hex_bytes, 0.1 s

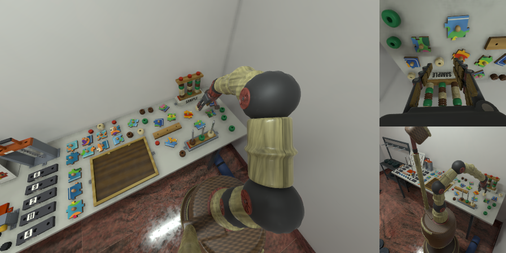R 103 687 645, -19 91 36, -88 0 -47, 60. Base. Head -9 56. Camera 831, 0 83 56, 100 0 0

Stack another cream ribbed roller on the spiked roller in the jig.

74E7D18DD8008008008AD800800800800800
